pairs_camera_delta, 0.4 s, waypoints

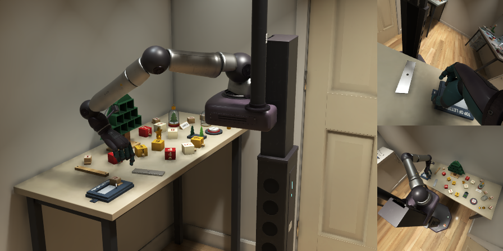R -245 136 2094, 14 88 45, 80 17 -58, 31, tips 15 15 124, 15 78 125, 6 44 74, -10 40 66, -22 40 59. Base. Camera 863, -1 -95 -31

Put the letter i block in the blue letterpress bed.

position x=+82 y=-54 z=+126 rotation rx=-0.1 ry=+18.6 rz=+18.5 grip=+1 thumb thumb_x=+0 thumb_y=+0 thumb_z=+0 index index_x=+0 index_y=+0 index_z=+0 middle middle_x=+0 middle_y=+0 middle_z=+0 ring ring_x=+0 ring_y=+0 ring_z=+0 little little_x=+0 little_y=+0 little_z=+0 | base forward=+0 left=+0 turn_left=+0.0
